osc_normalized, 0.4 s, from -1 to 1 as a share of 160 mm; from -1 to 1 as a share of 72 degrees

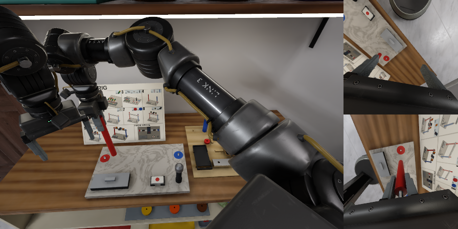R 620 -118 231, -3 -2 -100, 84 -54 -2, 23. L 528 -8 285, 0 0 -100, 0 100 0, 110. Base. Head -38 38. Camera 118 -55 624, 61 -49 -62, -62 -78 0

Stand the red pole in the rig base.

[0.157, 0.147, -0.097, 0.042, -0.048, 0.249, 1.00, 0.000, 0.002, 0.000, 0.000, 0.000, 0.000, -1.00, 0.000, 0.000, 0.000, 0.000, 0.000]
